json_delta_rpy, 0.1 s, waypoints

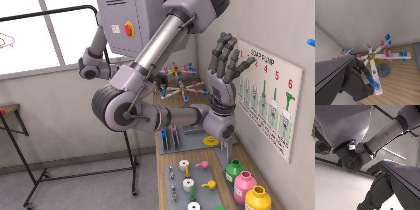R 70 -301 593, 60 -28 75, -75 12 65, 96, tips 15 -12 123, 26 105 124, 5 106 125, -16 106 122, -40 102 103. L 338 428 213, 2 0 -100, -99 -16 -2, 9, tips 15 -30 124, 22 -63 125, 5 -45 62, -12 -43 55, -28 -40 51. Base. Camera -421 -644 747, 49 75 -44, 79 -60 -14

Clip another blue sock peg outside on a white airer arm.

{"right": {"position": {"x": 0.0, "y": 0.0, "z": -0.2}, "rotation": {"roll": 0.2, "pitch": -0.1, "yaw": -0.2}, "thumb": {"thumb_x": -0.1, "thumb_y": 0.1, "thumb_z": 0.0}, "index": {"index_x": 0.0, "index_y": -0.1, "index_z": 0.0}, "middle": {"middle_x": 0.0, "middle_y": -0.1, "middle_z": 0.0}, "ring": {"ring_x": 0.0, "ring_y": -0.1, "ring_z": 0.0}}, "left": {"position": {"x": -0.2, "y": -0.1, "z": -8.6}, "rotation": {"roll": -0.4, "pitch": 0.3, "yaw": 0.8}, "grip": 0.00, "thumb": {"thumb_x": 2.4, "thumb_y": -11.2, "thumb_z": -3.1}, "index": {"index_x": -1.0, "index_y": 10.7, "index_z": -3.7}, "middle": {"middle_x": 0.0, "middle_y": 0.8, "middle_z": 0.5}, "ring": {"ring_x": 0.2, "ring_y": 0.8, "ring_z": 0.7}, "little": {"little_x": 0.2, "little_y": -0.1, "little_z": -0.1}}, "base": {"forward": -0.3, "left": 0.0, "turn_left": 0.0}}
